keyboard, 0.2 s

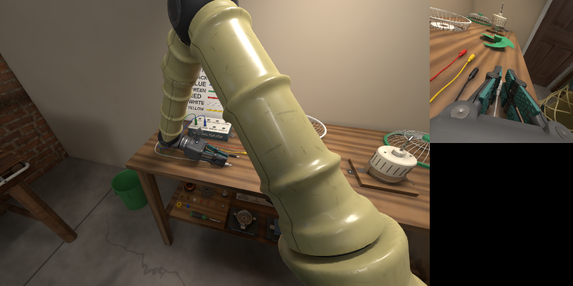R 29 477 518, 92 31 -24, -25 0 -97, 10. Head -21 37. Camera 510, 0 61 79, 100 0 0

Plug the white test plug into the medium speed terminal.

> a1 r22 q1 j3 x10
